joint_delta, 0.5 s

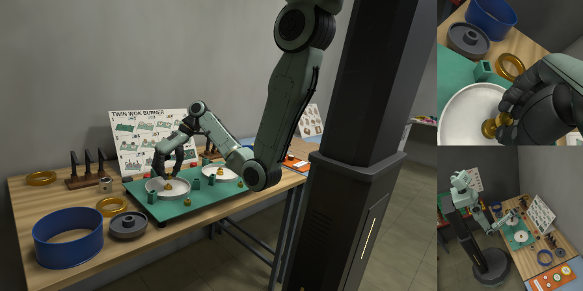R joints -2 2 116 37 -106 -64, 454 135 102, 0 -1 -100, 17 98 -1, 18, tips 19 36 149, 31 73 150, 8 73 150, -13 52 67. Torso joints 675. Base. Camera -289 588 503, 70 -65 -30, -65 -75 10

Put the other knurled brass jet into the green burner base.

R500487465493539470485t502511497i499493498m500496498r500500500 B500500500
